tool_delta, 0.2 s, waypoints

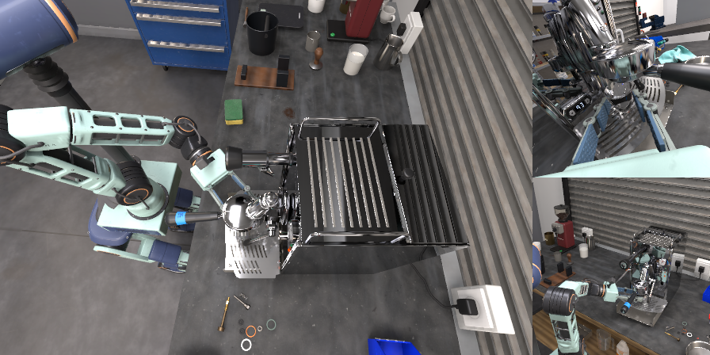R -27 651 215, 64 30 -71, -74 0 -67, 49. Camera 779, 3 89 45, 100 -3 0

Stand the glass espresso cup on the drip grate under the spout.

R498501501500499500491
